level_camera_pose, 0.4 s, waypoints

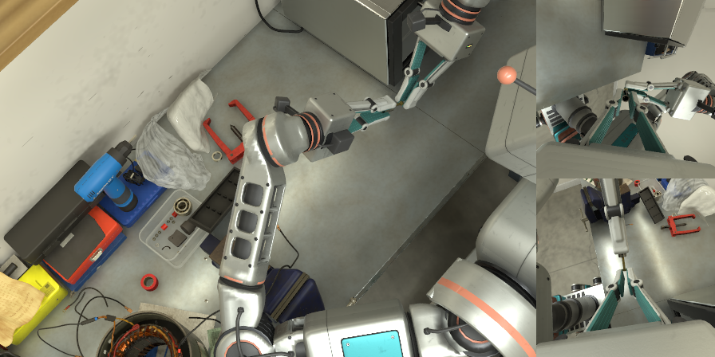R 56 1162 661, -47 80 -38, -64 -1 77, 7. L 7 1137 625, 67 57 48, 44 -82 36, 15. Camera 1387, -16 90 40, 99 17 0
R514791415453580462436499577007 L502784406567557548544418536015

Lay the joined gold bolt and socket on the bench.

R514790415453580462437499577000 L505787409567557548544418536000
